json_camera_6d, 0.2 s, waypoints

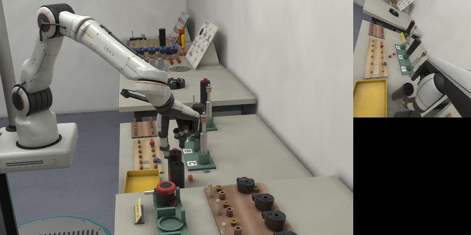R -7 98 1309, 2 94 35, 56 -31 77, 41, tips 21 24 177, 21 110 178, 9 62 105, -14 57 94, -30 56 85. Base. Camera 701, -3 -94 -35
{"arm": {"position": [-0.007, 0.098, 1.309], "rotation": [-0.831, -0.179, 0.527, 0.557, -0.305, 0.773], "gripper": 0.041, "thumb": [0.021, 0.024, 0.177], "index": [0.021, 0.110, 0.178], "middle": [0.009, 0.062, 0.105], "ring": [-0.014, 0.057, 0.094], "little": [-0.030, 0.056, 0.085]}, "base": [0.000, 0.000, 0.000]}

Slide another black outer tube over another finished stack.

{"arm": {"position": [-0.006, 0.114, 1.315], "rotation": [-0.830, -0.176, 0.529, 0.557, -0.305, 0.773], "gripper": 0.041, "thumb": [0.021, 0.024, 0.177], "index": [0.021, 0.110, 0.178], "middle": [0.009, 0.062, 0.105], "ring": [-0.014, 0.057, 0.094], "little": [-0.030, 0.055, 0.084]}, "base": [0.000, 0.000, 0.000]}
